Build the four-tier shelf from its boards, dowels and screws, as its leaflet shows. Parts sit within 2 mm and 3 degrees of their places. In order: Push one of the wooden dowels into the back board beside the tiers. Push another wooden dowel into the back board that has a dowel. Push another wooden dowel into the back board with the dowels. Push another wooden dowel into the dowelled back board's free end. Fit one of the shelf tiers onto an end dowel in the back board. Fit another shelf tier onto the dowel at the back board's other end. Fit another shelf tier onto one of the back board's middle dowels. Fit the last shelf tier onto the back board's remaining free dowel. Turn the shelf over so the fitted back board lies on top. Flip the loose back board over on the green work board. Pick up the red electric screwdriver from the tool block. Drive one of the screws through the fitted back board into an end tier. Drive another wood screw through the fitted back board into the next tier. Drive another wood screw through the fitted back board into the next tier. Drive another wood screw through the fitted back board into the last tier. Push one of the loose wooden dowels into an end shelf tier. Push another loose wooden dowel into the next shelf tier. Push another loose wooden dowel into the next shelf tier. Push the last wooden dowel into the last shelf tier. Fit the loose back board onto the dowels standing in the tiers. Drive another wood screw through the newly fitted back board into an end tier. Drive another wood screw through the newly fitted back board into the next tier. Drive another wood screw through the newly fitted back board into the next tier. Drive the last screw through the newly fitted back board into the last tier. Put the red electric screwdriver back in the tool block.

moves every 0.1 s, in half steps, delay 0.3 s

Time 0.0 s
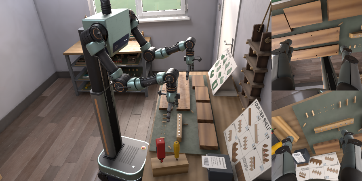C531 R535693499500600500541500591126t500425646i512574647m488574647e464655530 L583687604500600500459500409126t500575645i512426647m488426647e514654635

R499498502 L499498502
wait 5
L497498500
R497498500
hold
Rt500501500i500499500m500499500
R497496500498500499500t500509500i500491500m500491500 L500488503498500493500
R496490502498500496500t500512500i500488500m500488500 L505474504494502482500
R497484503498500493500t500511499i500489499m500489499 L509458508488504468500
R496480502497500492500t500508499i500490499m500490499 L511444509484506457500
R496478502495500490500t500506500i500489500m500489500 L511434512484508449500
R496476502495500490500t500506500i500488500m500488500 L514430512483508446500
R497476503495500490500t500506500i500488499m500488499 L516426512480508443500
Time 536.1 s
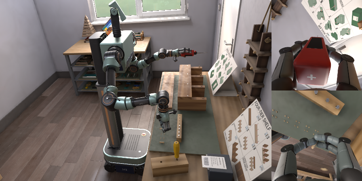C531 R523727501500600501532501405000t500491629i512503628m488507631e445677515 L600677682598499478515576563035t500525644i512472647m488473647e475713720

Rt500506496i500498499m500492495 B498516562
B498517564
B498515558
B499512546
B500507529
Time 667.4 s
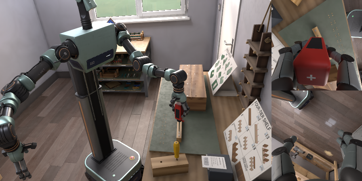C531 R359682411490596526532528409112t500435646i512565647m488564647e339623472 L546698501502600493425506566035t500525644i512472647m488473646e496643568

L499494504
L499484504
L499474504
L500466503
L499464504
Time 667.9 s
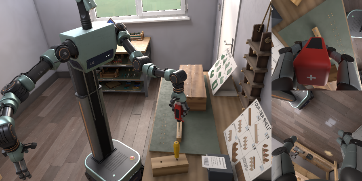C531 R359682411490596526532528409112t500435646i512565647m488564647e339624472 L546698501501600493425505566035t500525644i512472647m488473646e496643568

L499462504
L499462504
L500460503
L499450502
L499442502
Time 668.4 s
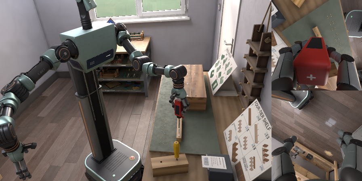C531 R359682411490596526532528409112t500435646i512565647m488564647e339623472 L546690501501600493425506566035t500525644i512472647m488473646e496642568

L497458503
hold
L499496504
hold
hold
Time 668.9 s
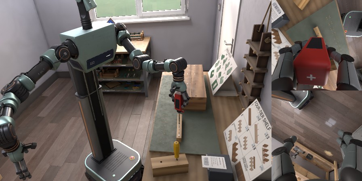C531 R359682411490596526532528409112t500435646i512565647m488564647e339623472 L545681501501600493425506566035t500525644i512472647m488473646e496640566

hold
R498492506 L499492504
R498480506e504490498 L499480504e504476498
R498464506e506472500 L499462504e504458498
R499450507e506458500 L499446504e503444497
R499442507e503454500 L498440506e503444497
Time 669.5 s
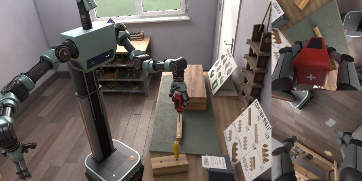C531 R359681411490596526532528409112t500435646i512565647m488564647e339622472 L546680501501600493425505566035t500525644i512472647m488473646e497639566

R499438507e501452498 L499438504e504442495
R498444506e504456498 L499444504e504444495
R498450506e504458498 L499448504e504446498
R498454506e506462500 L499452504e503448497
R499460507e506466500 L499458504e501450498
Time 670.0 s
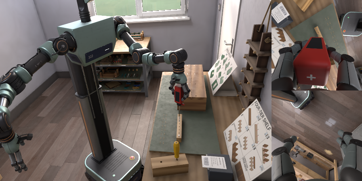C531 R359667411490596526532528409112t500435646i512565647m488564647e339609472 L546666501501600493425506566035t500525644i512472647m488473646e497626566

R499474507e507478501 L499472504e501462498
hold
hold
hold
hold
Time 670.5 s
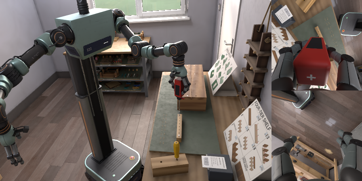C531 R359660411490596526532528409112t500435646i512565647m488564647e339601472 L546658501501600493425506566035t500525644i512472647m488473646e497617566

hold
L513496525500500503500
L530498547499500507500
L551500573498498509500
L560500589496498510500
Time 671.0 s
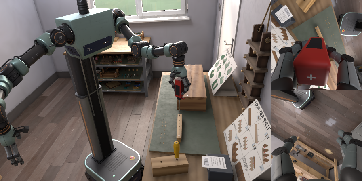C531 R359660411490596526532528409112t500435646i512565647m488564647e339601472 L546658501501600493425505566035t500525644i512472647m488473646e497617567

L567502600495498509500
L568502601495498506500
L569502607495498503500
L566500604493498502500
L563502610494498500500
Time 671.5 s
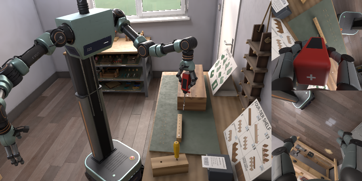C531 R359659411490596526532528409112t500435646i512565647m488564647e339601472 L562660523493599490423501564035t500525644i512472647m488473646e509623581

L560502610496500499500
L555500611497500497500
L552496614498500496500
L545494616500502497500
L543492619501502496500
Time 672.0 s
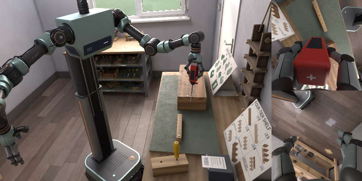C531 R359660411490596526532528409112t500435646i512565647m488564647e339601472 L579661550493599486423504563035t500525644i512472647m488473646e519626601

L537490619503502497500
L534488619505500497500
L531486620505500497500
L527488619507502495500
L526486623507502495500
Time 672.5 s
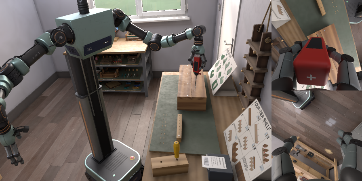C531 R359659411490596526532528409112t500435646i512565647m488564647e339601472 L590660580496599487424505565035t500525644i512472647m488473646e525626623

L522490615505500494500
L520502599505500494500
L511518570505502497500
L504530538
L500534513501500498500
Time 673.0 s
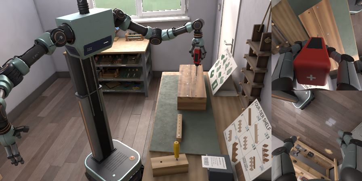C531 R359659411490596526532528409112t500435646i512565647m488564647e339601472 L597659609501600492425506565035t500525644i512472647m488473646e526621643

L497522500
hold
hold
hold
hold
